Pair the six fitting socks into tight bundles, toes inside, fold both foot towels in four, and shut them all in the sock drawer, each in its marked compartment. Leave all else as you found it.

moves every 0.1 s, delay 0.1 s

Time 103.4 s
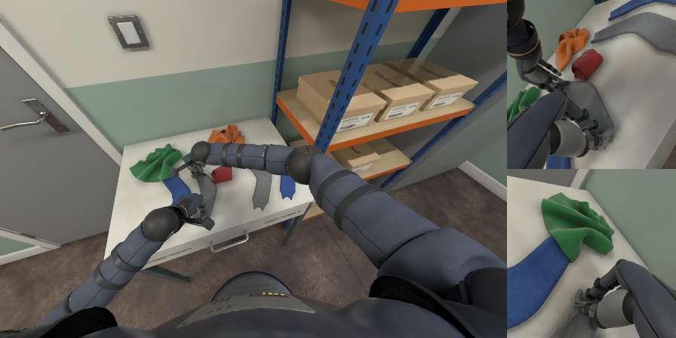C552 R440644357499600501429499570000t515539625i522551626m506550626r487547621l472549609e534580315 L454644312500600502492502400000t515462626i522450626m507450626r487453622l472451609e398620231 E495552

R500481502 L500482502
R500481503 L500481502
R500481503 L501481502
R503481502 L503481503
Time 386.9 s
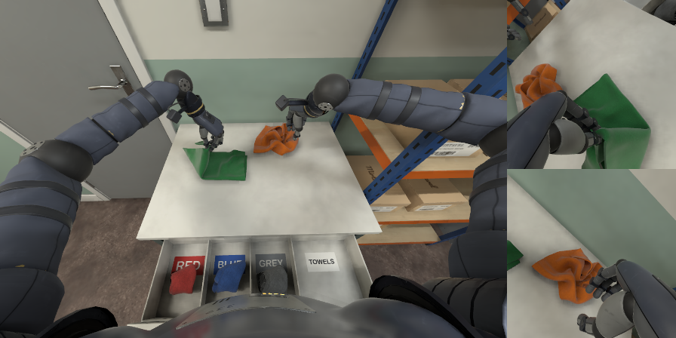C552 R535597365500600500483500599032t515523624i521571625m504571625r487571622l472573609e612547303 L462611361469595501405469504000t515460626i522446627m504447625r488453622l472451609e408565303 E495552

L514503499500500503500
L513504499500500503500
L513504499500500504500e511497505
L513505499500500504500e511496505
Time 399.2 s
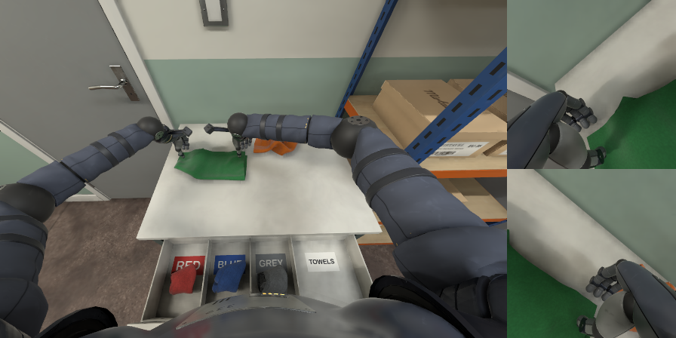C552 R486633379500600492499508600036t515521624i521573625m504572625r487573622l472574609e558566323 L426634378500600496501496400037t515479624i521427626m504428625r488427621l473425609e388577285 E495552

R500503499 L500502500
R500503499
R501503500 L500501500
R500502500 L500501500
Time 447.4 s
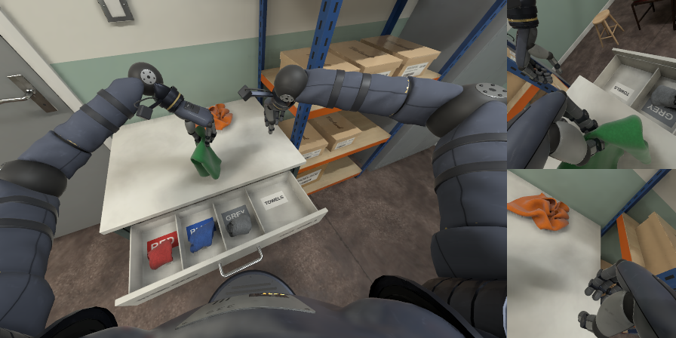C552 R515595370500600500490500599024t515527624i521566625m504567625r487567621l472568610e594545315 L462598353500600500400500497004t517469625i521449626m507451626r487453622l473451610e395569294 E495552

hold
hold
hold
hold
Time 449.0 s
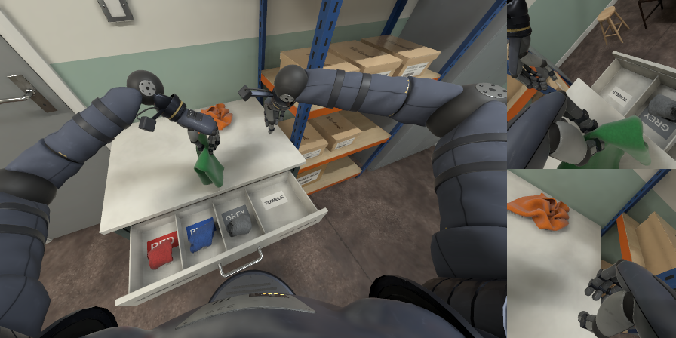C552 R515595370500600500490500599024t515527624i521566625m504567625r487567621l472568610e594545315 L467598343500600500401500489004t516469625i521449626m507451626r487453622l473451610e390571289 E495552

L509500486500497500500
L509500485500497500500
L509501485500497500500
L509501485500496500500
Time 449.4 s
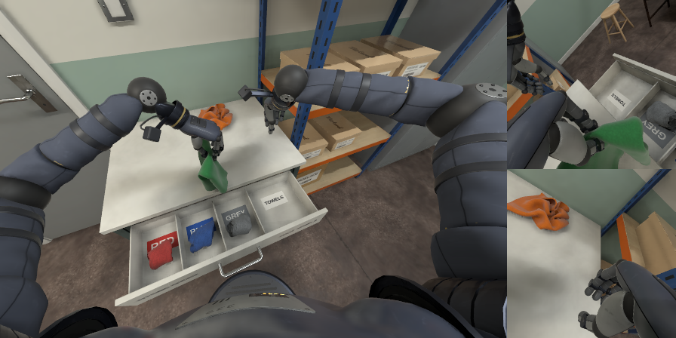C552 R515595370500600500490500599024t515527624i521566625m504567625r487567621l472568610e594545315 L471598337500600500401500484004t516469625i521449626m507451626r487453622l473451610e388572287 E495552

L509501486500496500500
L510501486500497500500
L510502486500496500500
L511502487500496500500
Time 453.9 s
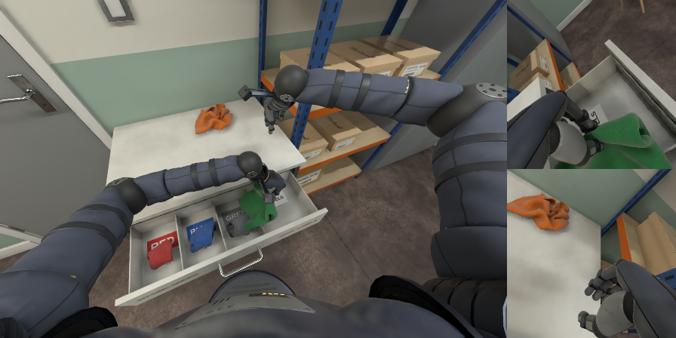C552 R515595370500600500490500599024t515527624i521566625m504567625r487567621l472568610e594545315 L518642327486599495409485461004t515469625i521450626m507451626r487453622l473451610e425593300 E495552

L510505504
L510506505500500502500
L511507504500500502500e514498504
L511507504499500502500e514497504
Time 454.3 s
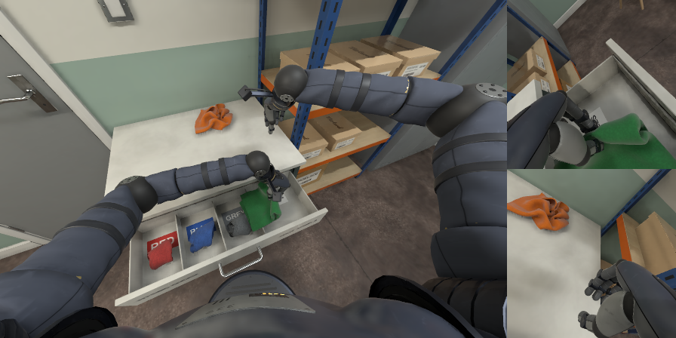C552 R515595370500600500490500599024t515527624i521566625m504567625r487567621l472568610e594545315 L522645329483598494410482461004t515469625i521450626m507451626r487453622l473451610e432593301 E495552

L511508505
L511508505499500502500
L510508505
L511508504500500502500
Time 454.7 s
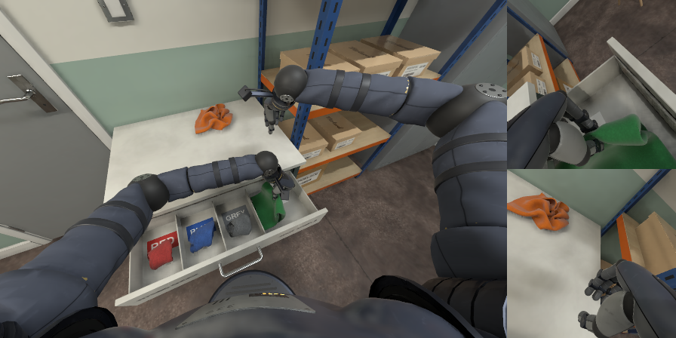C552 R515595370500600500490500599024t515527624i521566625m504567625r487567621l472568610e594545315 L527648331481598492410479462004t515469625i521450626m507451626r487453622l473451610e438593302 E495552

L510509504
L510509504500500501500
L509509504499500502500
L509508503
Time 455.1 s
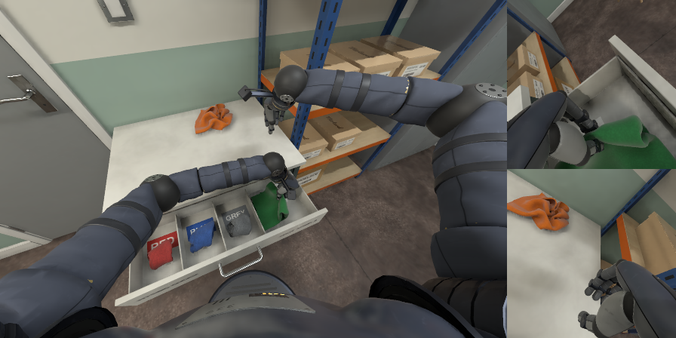C552 R515595370500600500490500599024t515527624i521566625m504567625r487567621l472568610e594545315 L531653333478597491411476462004t515469625i521450626m507451626r487453622l473451610e445594302 E495552

L509508503500500501500
L508508503500500501500
L506507503
L506506502500500501500
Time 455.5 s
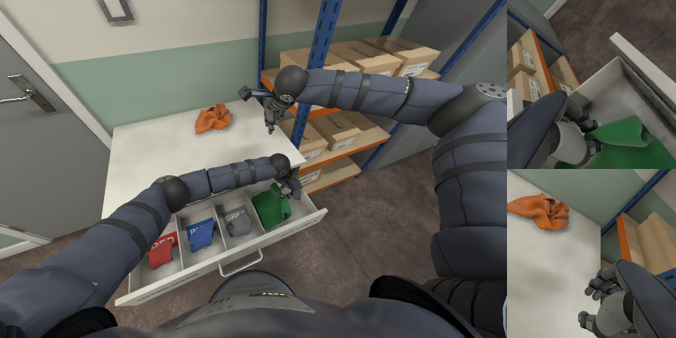C552 R515595370500600500490500599024t515527624i521566625m504567625r487567621l472568610e594545315 L535656334477597490411475462004t515469625i521450626m507451626r487453622l473451610e450594302 E495552

L504504501
hold
hold
hold
L501503501
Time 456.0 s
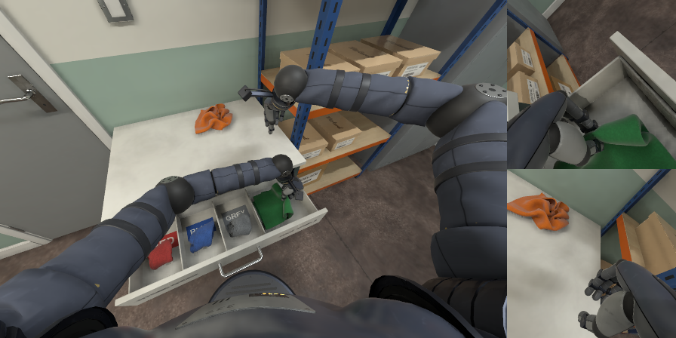C552 R515595370500600500490500599024t515527624i521566625m504567625r487567621l472568610e594545315 L536657335476597491411474462004t515469625i521450626m507451626r487453622l473451610e452594302 E495552

L502506502499500500500
L503507502
L503507501
hold
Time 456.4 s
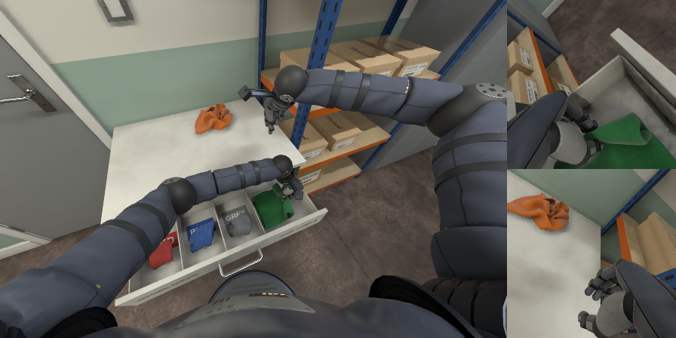C552 R515595370500600500490500599024t515527624i521566625m504567625r487567621l472568610e594545315 L537660335476597490411474463004t515469625i521450626m507451626r487453622l473451610e454595301 E495552

hold
L500500500
hold
Lt504460482
L499499500t503470489i499512495m498505496r500494501l498495501
L498499499t501492497i500493500m498489500r499484501l497483501
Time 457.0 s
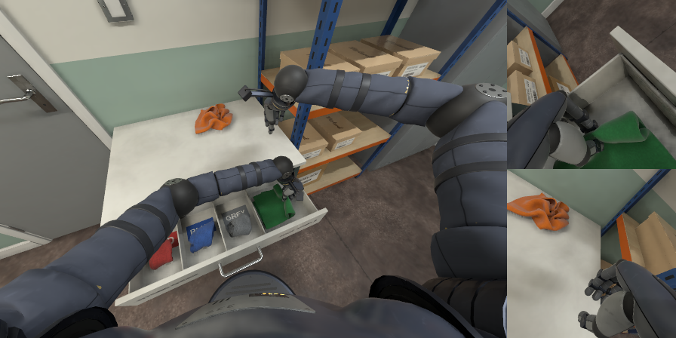C552 R515595370500600500490500599024t515527624i521566625m504567625r487567621l472568610e594545315 L537660335476597490411474463004t515469625i521450626m506451626r487453622l473451610e454595301 E495552

L498499499t500508499i499481500m498480499r499477500l500480500
L498499499t500512500i499481500r500481500l500482499
L498499499t500513500i499483498m499486499r501490499l501490499
L498499499t500505500i500493499m500494500l501495499
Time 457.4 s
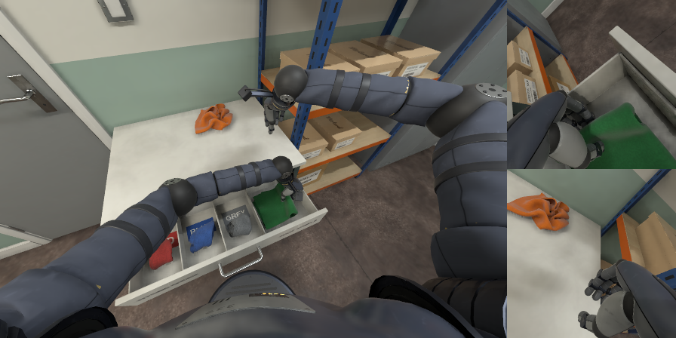C552 R515595370500600500490500599024t515527624i521566625m504567625r487567621l472568610e594545315 L536660335476597490411474463031t515477625i521430626m504431625r487429622l471428610e453595301 E495552

L497499499i500499500m500498500
L497499499t500499500
L497499499
L498499499i500501500
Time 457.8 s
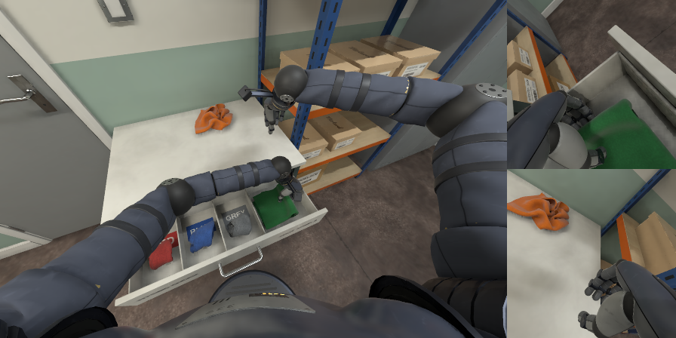C552 R515595370500600500490500599024t515527624i521566625m504567625r487567621l472568610e594545315 L535660335476597490411474463037t515479624i521427626m504428625r487428622l473425609e452596301 E495552

L498499499
L498499499
hold
hold
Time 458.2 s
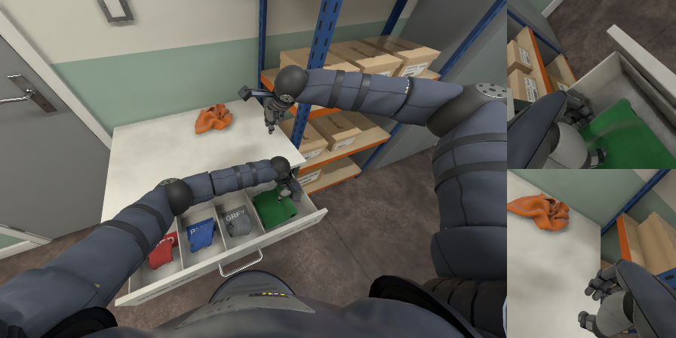C552 R515595370500600500490500599024t515527624i521566625m504567625r487567621l472568610e594545315 L534659334476597490411474462037t515479624i521427626m504428625r487428622l473425609e451596301 E495552

hold
L501495500
L501491500
L502489500500499500500
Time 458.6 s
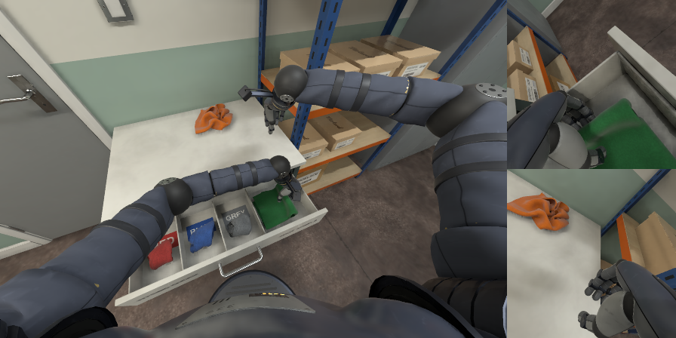C552 R515595370500600500490500599024t515527624i521566625m504567625r487567621l472568610e594545315 L534657334476597490411474463037t515479624i521427626m504428625r487428622l473425609e451595301 E495552

L501489500
L502488500501500499500
L502488501502500497500e494495504
L502489501502500496500e493493505
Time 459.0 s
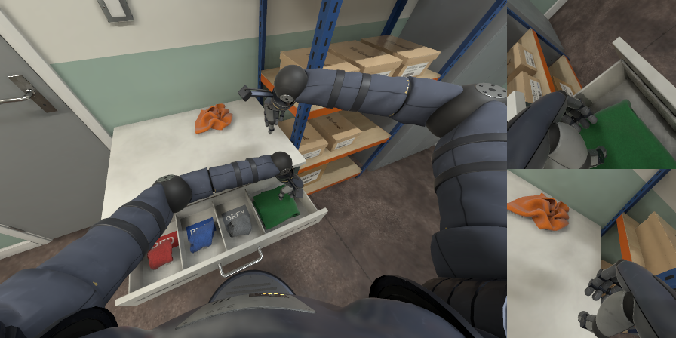C552 R515595370500600500490500599024t515527624i521566625m504567625r487567621l472568610e594545315 L535652335478597491411476461037t515479624i521428626m504428625r487428622l473425609e449593303 E495552

L503489501501500496500e494492504
L504490501501500496500e496492504
L503492501501500497500e496493504
L501495501e498495503
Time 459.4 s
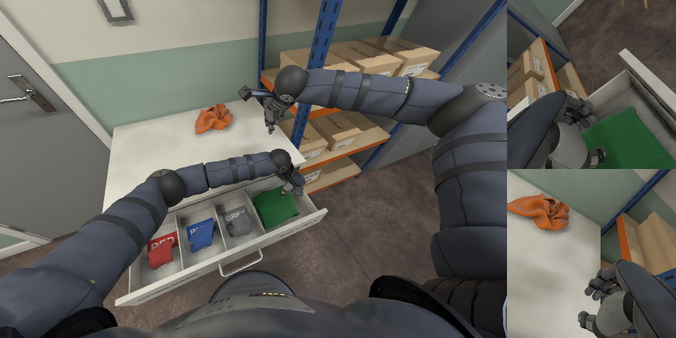C552 R515595370500600500490500599024t515527624i521566625m504567625r487567621l472568610e594545315 L537648335483598493410482461037t515479624i521428626m504428625r487428622l473425609e447590305 E495552

hold
hold
hold
L497493498501500498500
L494486497502499496500
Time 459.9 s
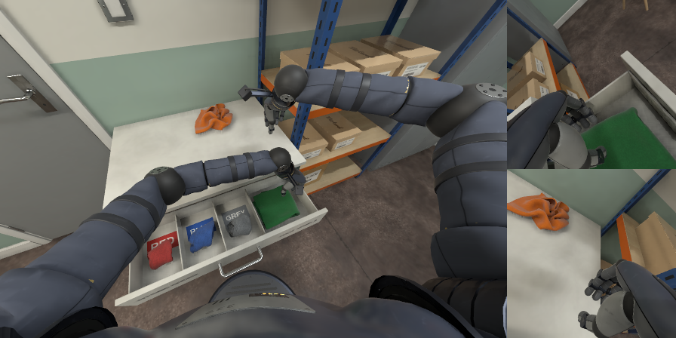C552 R515595370500600500490500599024t515527624i521566625m504567625r487567621l472568610e594545315 L537647335484598493410483461037t515479624i521428626m504428625r487428622l473425609e446589305 E495552

L492483496502499495500
L490483495502499495500
L489483495502498495500
L488484495502498495500
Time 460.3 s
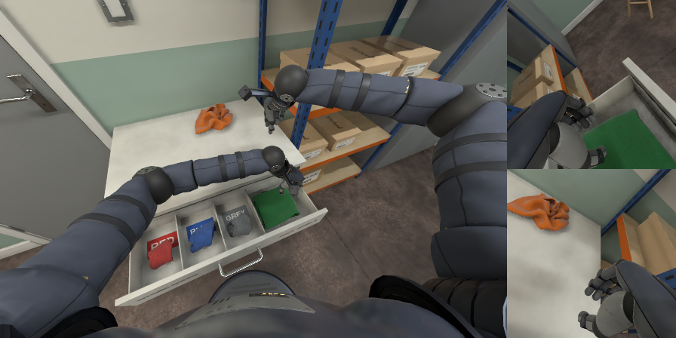C552 R515595370500600500490500599024t515527624i521566625m504567625r487567621l472568610e594545315 L533640333492600496409491459037t515479624i521428626m504428625r487428622l473425609e437589305 E495552

L486485495502498496500
L485486495501497498500
L484486494500497499500
L482487494500497499500
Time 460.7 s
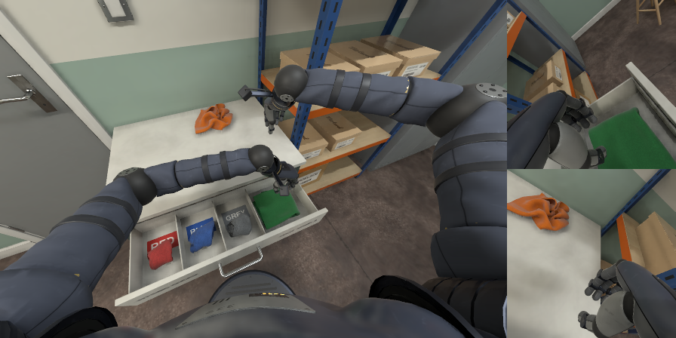C552 R515595370500600500490500599024t515527624i521566625m504567625r487567621l472568610e594545315 L527633331497600499411497455037t515479624i521428626m504428625r487428622l473425609e428588303 E495552

L481488494500497499500
L480489494500497499500
L479490494501497499500
L479491493501497500500
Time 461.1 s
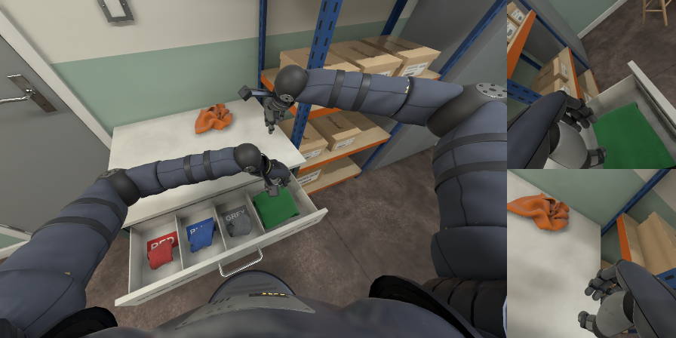C552 R515595370500600500490500599024t515527624i521566625m504567625r487567621l472568610e594545315 L519628329499600499413499451037t515479624i521428626m504428625r487428622l473425609e419587301 E495552

L479493493500497500500e479494494
L480494494500497499500
L481496495500498499500
L483497495500498500500
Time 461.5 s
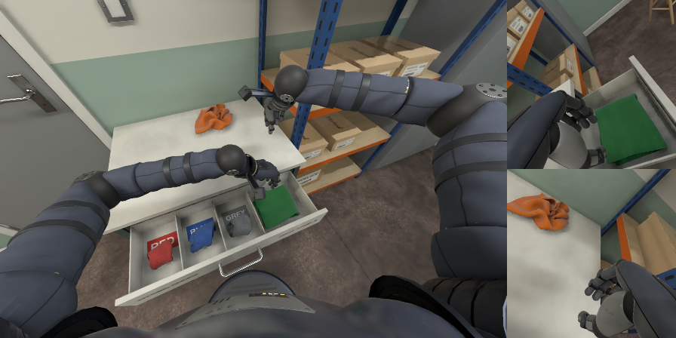C552 R515595370500600500490500599024t515527624i521566625m504567625r487567621l472568610e594545315 L510625326500600501415500447037t515479624i521428626m504428625r487428622l473425609e410586297 E495552

L490498497
L497500499
hold
hold
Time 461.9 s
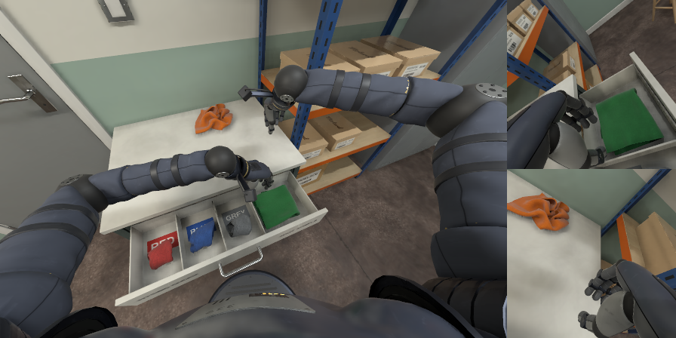C552 R515595370500600500490500599024t515527624i521566625m504567625r487567621l472568610e594545315 L506625325500600501416500446037t515479624i521428626m504428625r487428622l473425609e407585296 E495552

L505505500500501499500t500504500i500496500m500496500r500495500l500495500
L510510501500502499500t500506500i500494500m500494500r500493500l500493500
L512513502500503499500
L513513502501503499500m500497500
